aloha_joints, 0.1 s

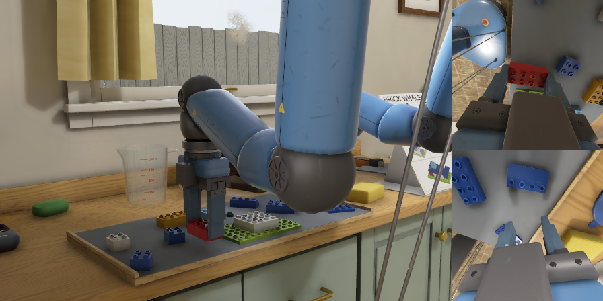R joints 5 12 96 0 -109 -43, 504 -250 63, 0 0 -100, 63 -78 0, 47. L joints -11 -2 112 0 -110 99, 413 150 58, 1 0 -100, 100 -4 1, 62. Torso joints 803. Base. Camera -271 624 303, 79 -60 -14, -61 -79 -2
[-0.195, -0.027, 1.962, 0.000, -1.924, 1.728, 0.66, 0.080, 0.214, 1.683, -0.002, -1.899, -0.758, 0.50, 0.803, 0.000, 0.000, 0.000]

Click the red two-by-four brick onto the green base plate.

[-0.262, -0.007, 2.068, 0.002, -1.978, 1.805, 0.56, 0.081, 0.214, 1.683, -0.001, -1.899, -0.759, 0.50, 0.802, 0.000, 0.000, 0.000]
